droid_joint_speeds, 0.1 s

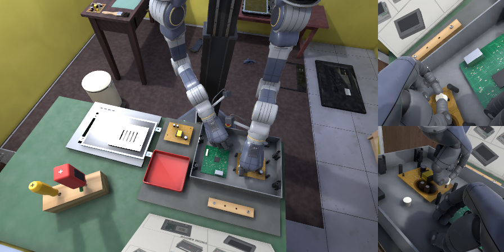R joints 45 -11 -67 109 11 -56 5, 401 52 869, 4 46 -89, 95 27 18, 15, tips 16 32 124, 24 62 125, 6 62 125, -10 40 66, -22 39 60. L joints 8 18 -26 100 1 -80 11, 504 99 876, 0 0 -100, -99 16 0, 1, tips 18 -36 106, 18 -59 109, 7 -45 63, -10 -43 56, -22 -42 51. Torso joints 601. Base. Camera 760 -86 1576, -52 -3 -86, -8 100 1

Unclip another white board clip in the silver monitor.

[0.00, 0.00, 0.00, 0.00, 0.00, 0.00, 0.00, 0.71, 0.000, 0.000, 0.000, 0.000, 0.000, 0.000, 0.000, 0.000, 0.000, 0.000, 0.000, 0.000, 0.000, 0.000, 0.000, -0.01, 0.07, 0.01, 0.03, 0.03, -0.10, 0.01, 1.00, 0.000, 0.000, 0.000, 0.000, 0.000, 0.000, 0.000, 0.000, 0.000, 0.000, 0.000, 0.000, 0.000, 0.000, 0.000, 0.000, 0.000, 0.000, 0.00]
